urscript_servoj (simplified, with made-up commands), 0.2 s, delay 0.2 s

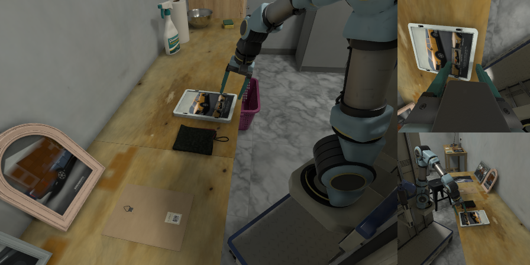R joints 45 6 -52 122 22 46 28, 173 -557 731, 17 -20 -97, -64 73 -26, 60. Torso joints 325. Camera 620 -26 1205, -34 -63 -70, -84 54 -7
servoj([0.7927, 0.1105, -0.9032, 2.1251, 0.3880, 0.8029, 0.4855])
rq_move(62)
set_torso([0.325])

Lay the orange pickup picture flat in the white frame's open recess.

servoj([0.7503, 0.0147, -0.9070, 2.0351, 0.2454, 0.9239, 0.6344])
rq_move(0)
